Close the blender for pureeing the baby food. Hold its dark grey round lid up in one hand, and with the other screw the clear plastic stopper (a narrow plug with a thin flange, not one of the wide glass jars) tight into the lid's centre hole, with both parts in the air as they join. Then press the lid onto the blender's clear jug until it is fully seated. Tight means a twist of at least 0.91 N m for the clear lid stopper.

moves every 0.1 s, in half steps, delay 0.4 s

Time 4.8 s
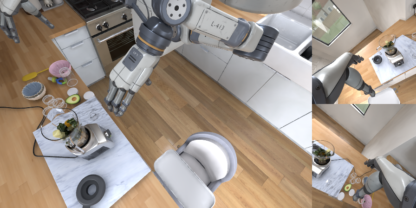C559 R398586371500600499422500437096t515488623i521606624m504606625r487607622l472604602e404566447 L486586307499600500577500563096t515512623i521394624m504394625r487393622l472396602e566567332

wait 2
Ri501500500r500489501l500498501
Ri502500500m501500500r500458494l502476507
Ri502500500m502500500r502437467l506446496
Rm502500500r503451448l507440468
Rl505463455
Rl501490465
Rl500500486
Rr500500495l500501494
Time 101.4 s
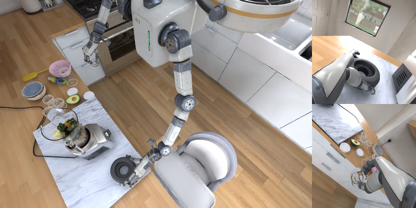C559 R400692447489599509429498430029t515523624i523568625m507566625r490543555l478542551e443611516 L465713280410542510518518597096t517508624i521370607m502379615r483382613l470376585e539660345

Lt483481503m502510503r501508503
Rt504523494 Lt501492502m501504501r501504502
Lt511499500m499499499r500501500l500499499
Lt509501500m499497498r499499498l499498498
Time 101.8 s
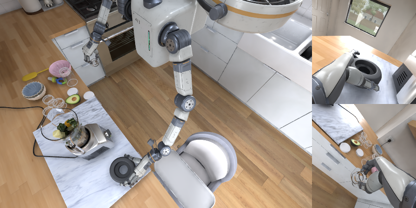C559 R400692447489599509429498430029t514523624i523568625m507567625r490543555l478542551e443611516 L465713280410542509518518597096t529506625i521370607m502379615r483383614l470376585e539660345

Lt507503498m499496496r499497497
Lt502516492m501493494r501494496l500499499
Lt493531478r503490494
L498500497502500499500t488525482r503492495
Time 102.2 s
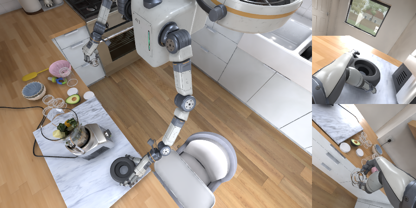C559 R400692447489599509429498430029t514523624i524568625m507567625r490543555l478542551e443611516 L465713280410542510518517597096t523507624i521370607m502378615r484381613l470376584e539660345

L495500496502500496500t491511490m501499499r502495497
L494500494503498494500t494501498m501500500r501498499
L492502493504498491500t497500500
L495506496505498485500
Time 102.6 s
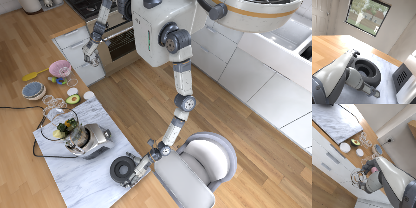C559 R400692447489599509429498430029t515523624i524568625m507566625r490543555l478542551e443611516 L465713280410542510518517597096t527525616i521370607m503371609r485374608l469375583e539660345

L498508497507498484500r501500500
L499510498506498487500t500500501
L499506498506500490500
L498504501503500494500
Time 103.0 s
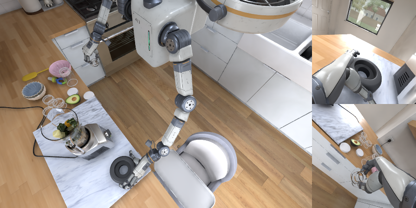C559 R400692447489599509429498430029t515523624i524568625m507566625r490543555l478542551e443611516 L463713279412545510518514597096t516536606i521370607m504370608r487369605l469375583e539659343

hold
hold
hold
Lr497504505
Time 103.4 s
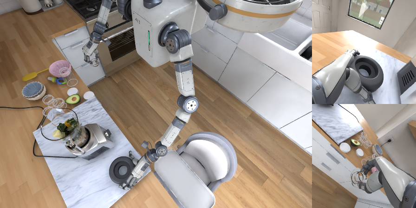C559 R400692447489599509429498430029t515523624i524568625m507566625r490543555l478542551e443611516 L463715278417554512518507598096t515537606i521370607m504370608r488369605l469375583e542656340

hold
Lr497502504
Lr499498500
Lr499497499
Lr500496498
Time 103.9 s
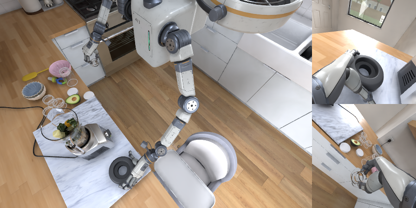C559 R400692447489599509429498430029t515523624i524568625m507566625r490543555l478542551e443611516 L463715279417554512518507598096t515537607i521370607m504370608r487370606l469375583e542656341

Lr500496498
Rt504524493 Lr500496498
Lr499497498
Lr499497498
Lr500497498
hold
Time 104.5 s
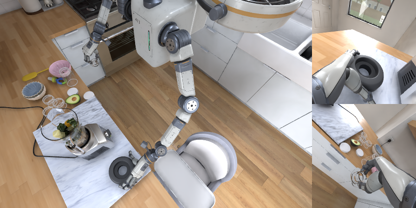C559 R400692447489599509429498430029t515523624i524568625m507566625r490543555l478542551e443611516 L463716279417554512518507598096t515537607i521370607m504370608r484368607l469375583e542656341

Lt502498503i502504504m500504505r500497498
Lt505489510
Lt505480514i501508506m500509505
Lt498485510i501512506m499511505
Lt493477509i500504504m499511504
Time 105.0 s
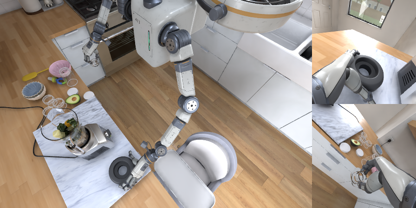C559 R400692447489599509429498430029t515523624i524568625m507566625r490543555l478542551e443611516 L463716279417554512518507598096t515537607i521370607m504370608r484362604l469375583e542656341

Lt491470508i499505504m499511504
Lt491464508m499512504
Lt496465507m500514504
Lt501470507m500515504
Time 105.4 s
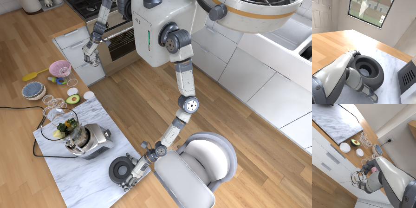C559 R400692447489599509429498430029t515523624i524568625m507566625r490543555l478542551e443611516 L463715278417554512518507598096t519522619i523377612m504377614r483360603l469375583e542656341

Lt506474506i499509505m501517504
Lt507476505
Lt506477504
hold
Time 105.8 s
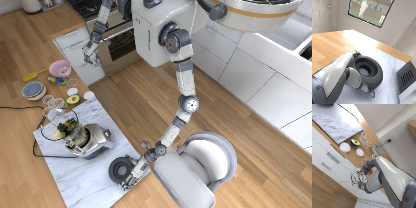C559 R400692448489599509429498430029t515523624i524568625m507566625r490543555l478542551e443611516 L463715279417554512518506598096t515512622i523375612m502377615r483360603l469375583e542656340

hold
hold
hold
hold
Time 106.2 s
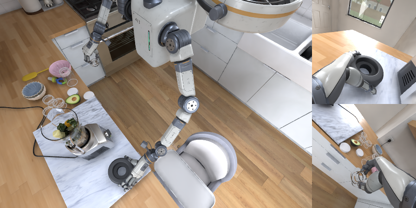C559 R400692447489599509429498430029t515523624i524568625m507566625r490543555l478542551e443611516 L463715278417554512518507598096t521508624i523375612m503378615r483360603l469375583e542656341

hold
Lt502497501i501496496m500494498
Lt502515496i502494495m500488494
Li503490493m501488494
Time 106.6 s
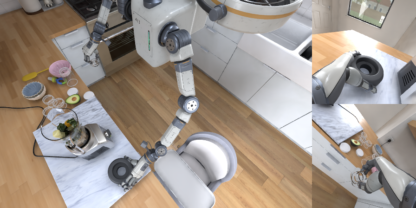C559 R400692447489599509429498430029t515523624i524568625m507566625r490543555l478542551e443611516 L463715278417554511518507598096t523507624i523375612m503378615r483360603l469375583e542656341

Lt505514495i502489491m501491496
Lt501506498i500498499m501502504
Lt498502499i499503504
Lt495500500i499504505m500504505
Li500504504m500504505
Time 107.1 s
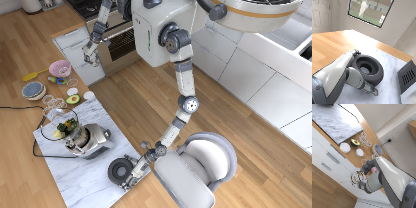C559 R400692447489599509429498430029t515523624i524568625m507566625r490543555l478542551e443611516 L463716279417554512518507598096t525517622i525369607m503368610r483360603l469375583e542656341

Li500500501m500502504
Li500501502m500500502
Lm500497500
Li499502502m500496499
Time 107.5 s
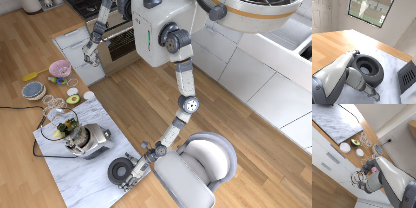C559 R400692447489599509429498430029t515523624i524568625m507566625r490543555l478542551e443611516 L463716279417554512518507598096t524522619i525367607m504369614r483360603l469375583e542656341

Li499501500m500495498
Li499497497m500495498
Li499495496m500496498
Li498495496
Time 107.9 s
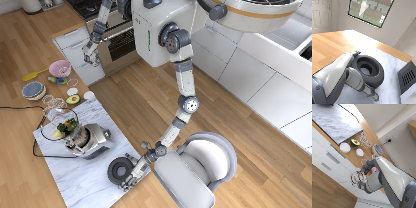C559 R400692447489599509429498430029t515523624i524568625m507566625r490543555l478542551e443611516 L463715278417554512518507598096t522522619i525367609m504368617r483360603l469375583e542656341

L498502501i499496495
Li500501501
Li502500500
Li503499499
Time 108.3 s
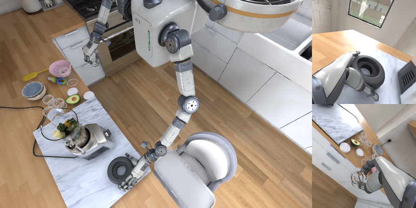C559 R400692447489599509429498430029t515523624i524568625m507566625r490543555l478542551e443611516 L463716279417554512518507598096t522522619i524365606m504363615r483360603l469375583e542656341

Lt493500499i497519511m500518503r504519511l503509510
Lt493509493i496506501m500507493r504509502l500500501
Lt495514488i496502498m500504494r503504498
Lt497512489i497494493m500494493
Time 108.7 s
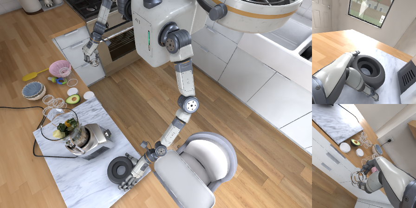C559 R400692447489599509429498430029t515523624i524568625m507566625r490543555l478542551e443611516 L463716279417554512518507598096t522522619i525365606m504363615r483360603l469375583e542656341

L500500500501500502500t499507493i499497497m500497497
L497500499500500504500i500499499
L496498500499500507500
L494496501499502510500
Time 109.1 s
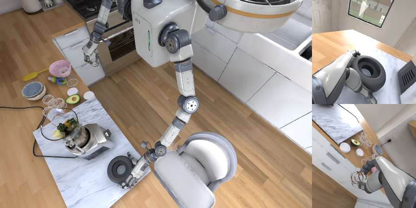C559 R400692447489599509429498430029t515523624i524568625m507566625r490543555l478542551e443611516 L463716279417554512518507598096t516532611i521372608m504372610r487370606l469376584e542656341

L494498501498502513500
L493498499498502513500
L494500501499502510500
L496498500498500508500
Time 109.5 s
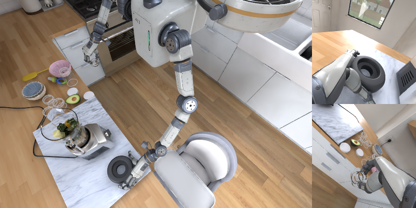C559 R400692447489599509429498430029t515523624i524568625m507566625r490543555l478542551e443611516 L462715279415551512518507598096t515536606i521370607m504369608r487369604l469375583e540657341

L498498501499500505500
hold
hold
hold
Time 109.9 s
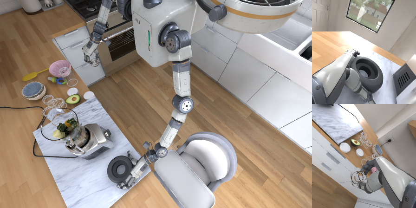C559 R400692447489599509429498430029t515523624i524568625m507566625r490543555l478542551e443611516 L461715279411544512519511598096t515536606i521370607m504369608r487369604l469375583e536659342

hold
hold
L501500497
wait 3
L502500503
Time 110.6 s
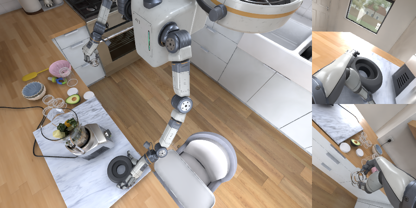C559 R400692447489599509429498430029t515523624i524568625m507566625r490543555l478542551e443611516 L461714279410542512519511598096t515537606i521370607m504369608r487369604l469375583e535659342

L501498506
L501498506
L501498506
L502498503
hold
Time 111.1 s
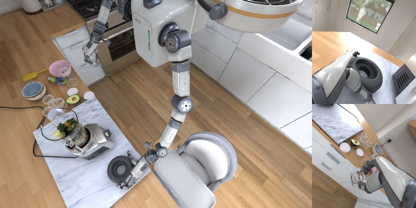C559 R400692447489599509429498430029t515523624i524568625m507566625r490543555l478542551e443611516 L461714279410542512519511598096t515537606i521370607m504369608r487369604l469375583e535659342

hold
hold
Lt505494507m500504505r498504505
Lt506485513m500506506r499509506
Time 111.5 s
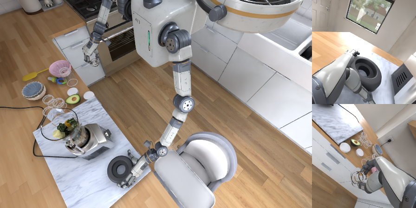C559 R400692447489599509429498430029t515523624i524568625m507566625r490543555l478542551e443611516 L461714280410542512519511598096t515537606i521370607m504369608r487369604l469375583e537659343

Lt503483512m499510505r498512507
Lt494482510m499511505r498513506
Lt493484506m499512504r499513505
Lt492487504m499512504r499513505
Lt493490503m500513504r500513504
L501504502t499493502r500513504
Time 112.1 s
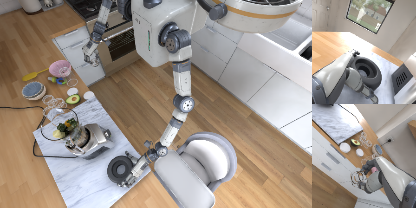C559 R400692447489599509429498430029t515523624i524568625m507566625r490543555l478542551e443611516 L461714280410542512519511598096t520524618i521370607m504375613r486378611l469375583e537659343

Lt504493502r501512503
Lt504492503m500509502r501509503
Lt500492503m499507501
hold
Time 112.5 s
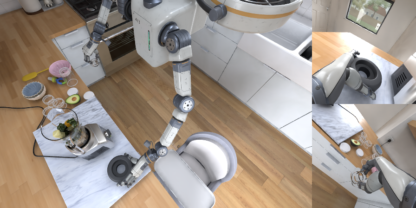C559 R400692447489599509429498430029t515523624i524568625m507566625r490543555l478542551e443611516 L461713280410542512519511598096t515518620i521370607m502381616r483385614l469375583e537659343

Lt503495502m499505501r501504501
Lt501498501m500501501r500501500
Lt500501499m500499499r500498499
Lt499503498m500497497r500496498
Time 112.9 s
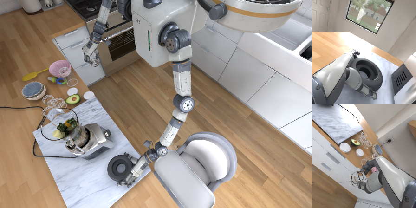C559 R400692447489599509429498430029t515523624i524568625m507566625r490543555l478542551e443611516 L461713280410542512519512598096t519518620i521370607m503384617r483390616l469375583e537659343

Rt502523494 Lt499505497m500495496r500496497
Lt497513490m500489492r502489494
Lt496513489m500490494r503487493
L501500502t497509492r503487493
L502500503498500501500t498504496r502492495
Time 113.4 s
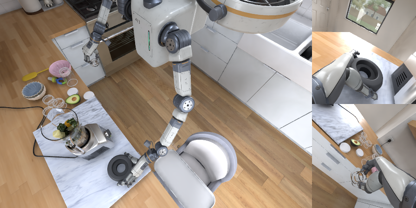C559 R400692447489599509429498430029t515523624i524568625m507566625r490543555l478542551e443611516 L461714280410542512519511598096t520520619i521370607m504382616r483388615l469375583e537659343

L501502506497500502500r501495497
L499502507495500503500
L501502506t499501499m501499500
L502500503498500501500
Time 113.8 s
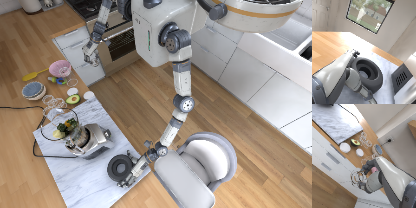C559 R400692447489599509429498430029t515523624i524568625m507566625r490543555l478542551e443611516 L461714280410542512519511598096t516534608i521370607m503371609r486374607l469375583e537659343

L501500502
hold
hold
Lt503498504m500504505r498504505
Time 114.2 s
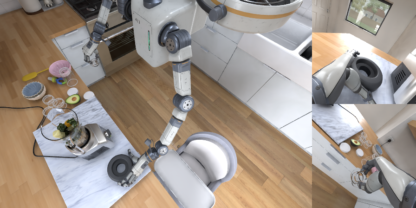C559 R400692447489599509429498430029t515523624i524568625m507566625r490543555l478542551e443611516 L461714281410541511518514597096t515535607i521370607m504370608r487370605l469375583e537660345

Lt505490510m499504505r499504505
Lt506481514m499509505r499512507
Lt498485510m499512505r499513506
Lt492477509m500509505r499513506
Lt492476506m500504505r499513505
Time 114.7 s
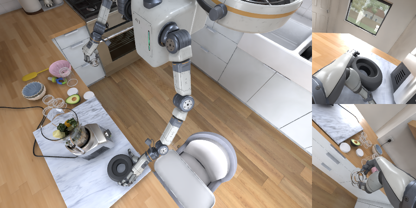C559 R400692447489599509429498430029t515523624i524568625m507566625r490543555l478542551e443611516 L462714282410541511518515597096t517535609i521370607m504371611r486371607l469375583e537660345

Lt489470505m500510504r499513504
Lt485469503m500513503r500513504
L500504500t489473504m501514503
Rt503524493 Lt499475505r502513504
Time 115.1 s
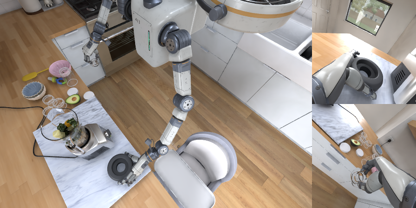C559 R400692447489599509429498430029t515523624i524568625m507566625r490543555l478542551e443611516 L462714282409541511518515597096t516517621i521370607m503378616r485383614l469375583e537660345

Lt499476505
Lt500477505
Lt499479505m500513504
L501500502
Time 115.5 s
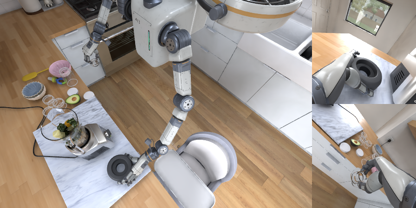C559 R400692448489599509429498430029t515523624i524568625m507566625r490543555l478542551e443611516 L461714282409541511518514597096t512510622i521370607m502379617r483384614l469375583e538660345

L500496500
L502492499
L503488498
L505482497
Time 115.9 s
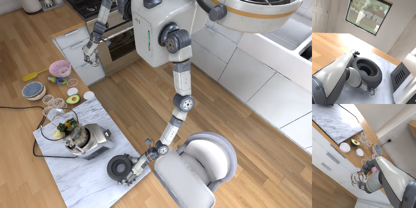C559 R400692447489599509429498430029t515523624i524568625m507566625r490543555l478542551e443611516 L461714282410541511518515597096t515509623i521370607m503380617r483386615l469375583e537660345

L505480497498498501500
L504482500
L504484500500500500500
L503488498
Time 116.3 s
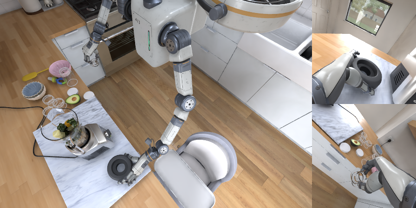C559 R400692447489599509429498430029t515523624i524568625m507566625r490543555l478542551e443611516 L462712282410542511518515597096t515509623i521370607m502380617r483387615l469375583e540660345

L502492499
hold
hold
hold
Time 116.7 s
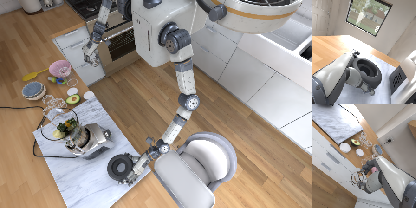C559 R400692447489599509429498430029t515523624i524568625m507566625r490543555l478542551e443611516 L463709281410542510518515597096t515509623i521370607m502380617r483387615l469375583e544659345

L500500500499500503500
L500502500499500507500
L503502501499500507500
L503500501499500507500
hold
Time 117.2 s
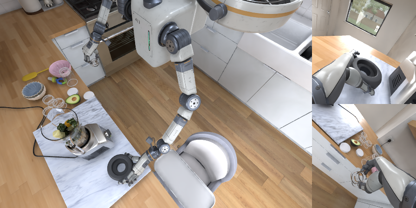C559 R400692447489599509429498430029t515523624i524568625m507566625r490543555l478542551e443611516 L463708281410541510518515597096t515509623i521370607m502380617r483387615l469375583e545659345

L500500500
hold
Rt504524494i497485496
hold
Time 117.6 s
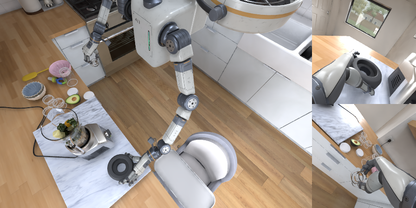C559 R400692447489599509429498430029t515523624i524568625m507566625r490543555l478542551e443611516 L464708281407537510517516597096t515509623i521370607m502380617r483387615l469375583e543660346

hold
R500496500 L500496500
R500486500e503488501 L500484500e501488502
R500472500e500472500 L500470500e499472503
R500458500e500458500 L500458500e503460501
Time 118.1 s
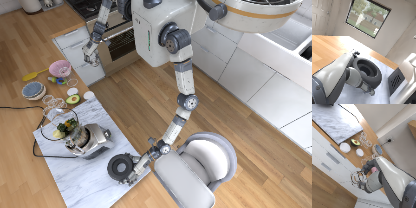C559 R400692447489599509429498430029t516523625i522569625m507566625r490543555l478542551e443611516 L463708281407536510517516597096t515509623i521370607m502380617r483387615l469375583e542660346

R500448500t501523493i499485496e505454501 L500450500e512456500
R501452502e505458501 L500452500e507458501
R501458502e503458501 L501458502e503460501
R500462500e500460500 L501460502e500460500
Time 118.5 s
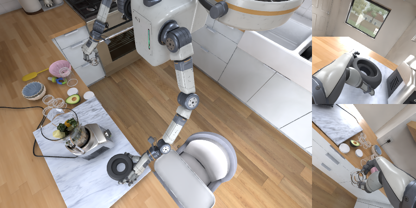C559 R400689447489599509428498430029t516523625i522569626m507566625r490543555l478542551e443608516 L463704281407536510517516597096t515509623i521370607m502380617r483387615l469375583e543657346

R500464500e497462499 L500462500e497460499
R500460500e500458500 L500460500e500460500
R500460500e500460500 L500462500e500462500
R500464500e500462500 L502462499e500462500
